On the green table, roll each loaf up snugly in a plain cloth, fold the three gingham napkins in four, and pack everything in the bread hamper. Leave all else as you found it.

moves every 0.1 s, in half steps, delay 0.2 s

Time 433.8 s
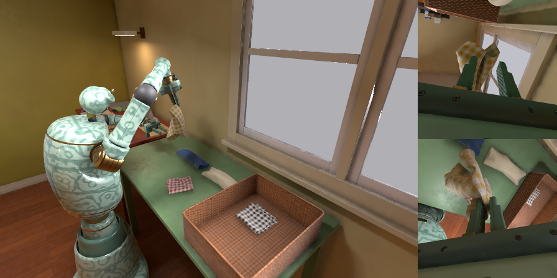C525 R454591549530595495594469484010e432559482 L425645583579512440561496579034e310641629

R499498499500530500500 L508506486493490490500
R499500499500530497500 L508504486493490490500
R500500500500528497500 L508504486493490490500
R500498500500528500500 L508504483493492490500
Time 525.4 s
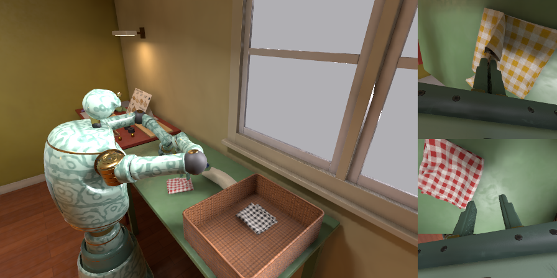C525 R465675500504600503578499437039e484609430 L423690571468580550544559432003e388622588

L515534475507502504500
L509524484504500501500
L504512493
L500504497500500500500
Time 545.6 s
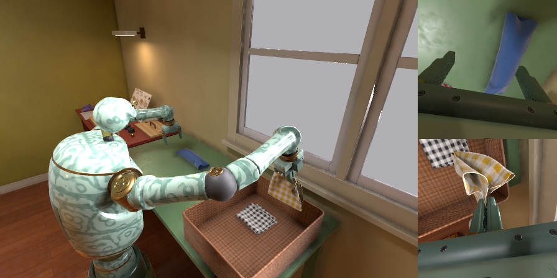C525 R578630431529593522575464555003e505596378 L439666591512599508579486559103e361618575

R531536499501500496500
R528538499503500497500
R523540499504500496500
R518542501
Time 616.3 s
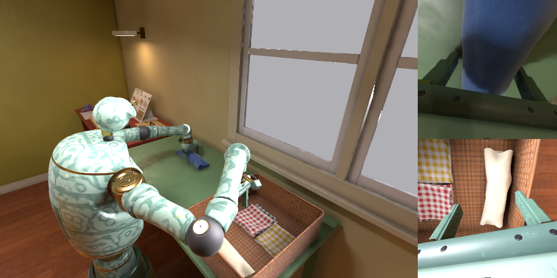C525 R523647405505599485438491422089e494614350 L472702590522596485580491559093e396638564

L500498500500500500497
L500500500
L500500500500500500497
hold
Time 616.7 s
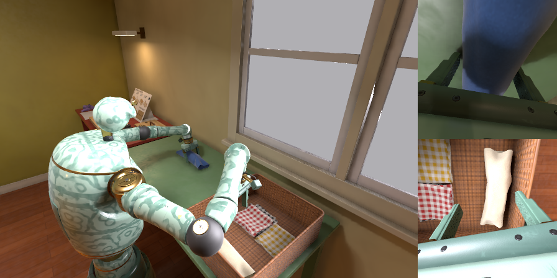C525 R523647405505599485438491422089e494614350 L472702590522596485580491559087e396638564

L499498499500500500497
hold
L500498500500500500497
hold
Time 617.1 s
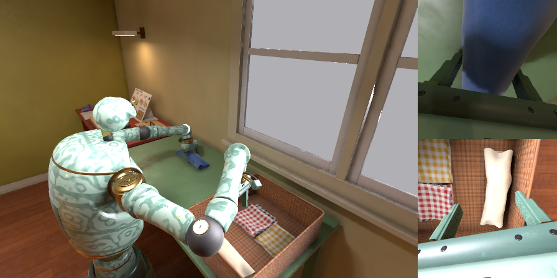C525 R523647405505599485438491422089e494614350 L472702590522597485580491560081e397638564

L499498499500500500497
hold
L497500500500500500497
hold
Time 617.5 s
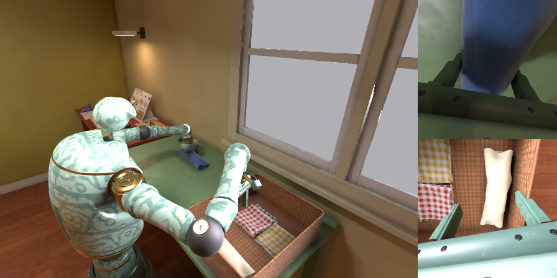C525 R523647405505599485438491422089e494614350 L472702590522597485580491560075e397638564

L500500500500500500497
hold
hold
L500500500500500500496
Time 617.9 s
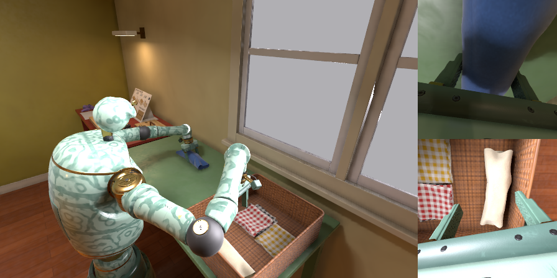C525 R523647405505599485438491422089e494614350 L472702590522597485580491560072e397638564

L500500500500500500508
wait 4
L499490499e495488506
L499482499
L497472500
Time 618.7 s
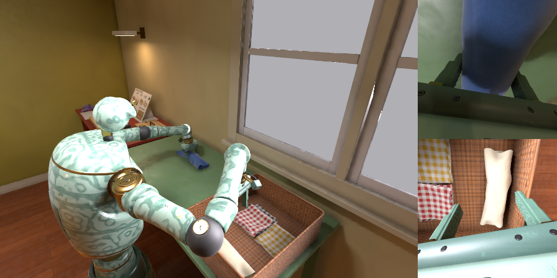C525 R523647405505599485438491422089e494614350 L472702590522597485580491560072e397638564

L497464500
L497462497
L498460496501502501500
L497460497
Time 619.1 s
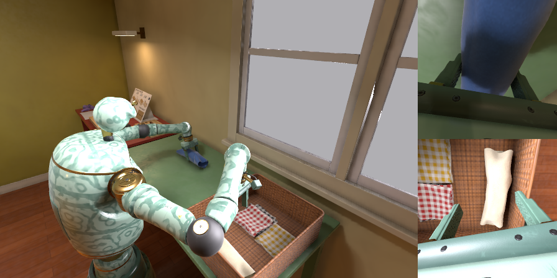C525 R523647405505599485438491422089e494614350 L471697590522597485580491560072e395634565

L494462497500500500500
L494464497
L496464496
L494464495
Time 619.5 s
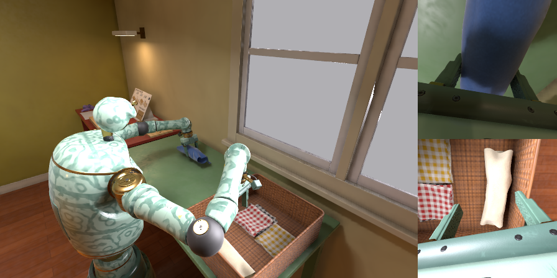C525 R523647405505599485438491422089e494614350 L471689589521597486580491559072e393631567

L493464496
L494470495
L496480496
hold
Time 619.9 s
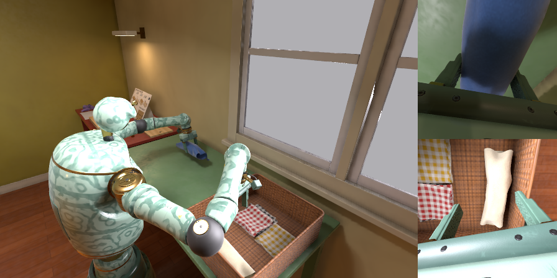C525 R523647405505599485438491422089e494614350 L470681589521597486580491559072e391628568

hold
hold
hold
hold
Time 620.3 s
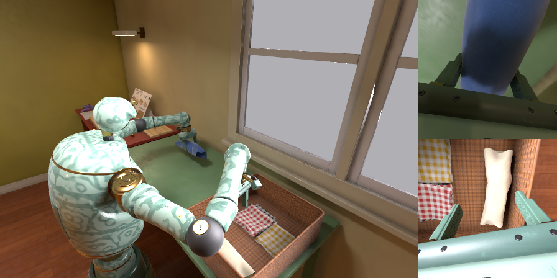C525 R523647405505599485438491422089e494614350 L469679588521597486580491559072e390627569

hold
hold
hold
hold
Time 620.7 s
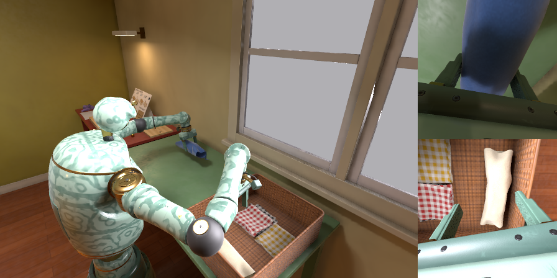C525 R523647405505599485438491422089e494614350 L469679588521597486580491559072e390627569

hold
hold
hold
hold
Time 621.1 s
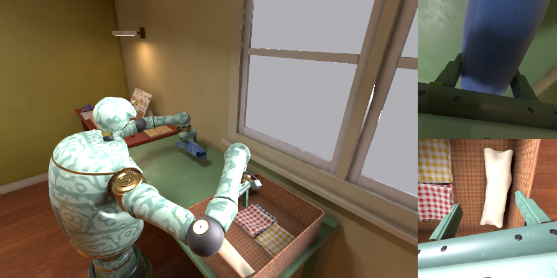C525 R523647405505599485438491422089e494614350 L469679588521597486580491559072e390627569

hold
B500499500
B500493500
B500483500
B500473500
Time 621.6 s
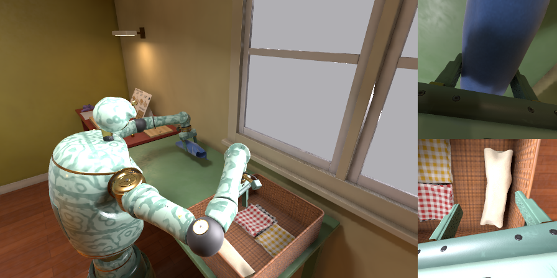C525 R523647405505599485438491422089e494614350 L469679588521597486580491559072e390627569

B500464500
B500457500
B500451501
B500447501
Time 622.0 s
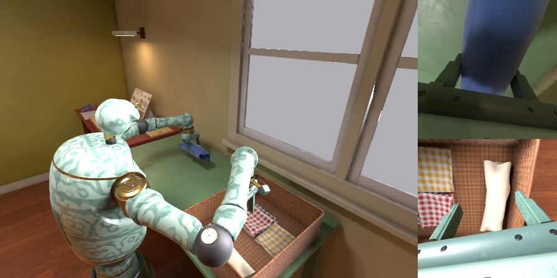C525 R529647397505599485438491422089e501614341 L476679579521597485580491559072e397627560

B500444501
B500445500
B500448500
B499453500
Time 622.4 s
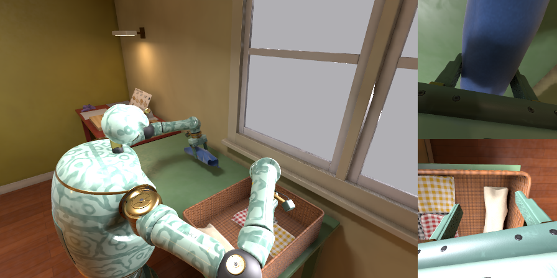C525 R543647379505599485438491422089e514614323 L489679561521597486580491559072e410627542

B499459501
B500467500
B500477500
B500487500
